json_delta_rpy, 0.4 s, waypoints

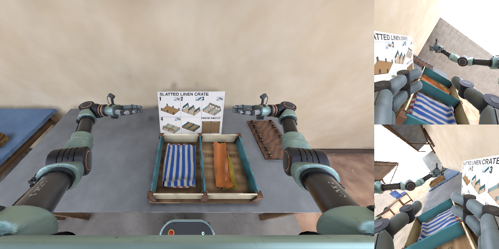R 599 -256 286, 0 100 0, 87 0 -50, 47, tips 0 -33 145, 12 31 147, -12 31 147. L 600 252 286, 0 -100 0, -87 0 50, 47, tips 0 33 145, 12 -31 147, -12 -31 146. Base. Head 0 48. Camera 129 0 704, 67 0 -74, 0 -100 0

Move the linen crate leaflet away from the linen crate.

{"right": {"position": {"x": 1.5, "y": 0.3, "z": -1.0}, "rotation": {"roll": 0.0, "pitch": 0.1, "yaw": 0.0}, "thumb": {"thumb_x": 0.0, "thumb_y": 0.0, "thumb_z": 0.1}, "index": {"index_x": 0.0, "index_y": 0.3, "index_z": 0.1}, "middle": {"middle_x": 0.0, "middle_y": -0.4, "middle_z": 0.1}}, "left": {"position": {"x": 1.5, "y": 0.2, "z": -1.1}, "rotation": {"roll": 0.0, "pitch": 0.1, "yaw": 0.0}, "index": {"index_x": 0.0, "index_y": -0.4, "index_z": 0.0}, "middle": {"middle_x": 0.0, "middle_y": -0.2, "middle_z": 0.0}}, "base": {"forward": 94.3, "left": -15.8, "turn_left": 0.4}}
